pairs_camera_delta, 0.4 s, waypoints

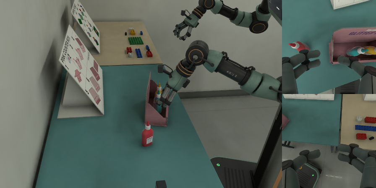R 203 -309 1437, -62 75 24, -30 -51 81, 36, tips 0 -27 129, 12 26 131, -12 26 130. L 75 25 986, -47 69 55, 20 -52 83, 36, tips 0 27 130, 12 -26 131, -12 -26 130. Base. Camera 1525, 3 -85 -53

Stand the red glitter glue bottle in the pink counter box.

R: position x=+0 y=+0 z=+0 grip=+1 thumb thumb_x=+0 thumb_y=+0 thumb_z=+0 index index_x=+0 index_y=+0 index_z=+0 middle middle_x=+0 middle_y=-1 middle_z=+0 | L: position x=-21 y=+60 z=-81 rotation rx=+0.4 ry=-21.5 rz=-10.3 grip=+1 thumb thumb_x=+0 thumb_y=+0 thumb_z=+0 index index_x=+0 index_y=+0 index_z=+0 middle middle_x=+0 middle_y=+0 middle_z=+0
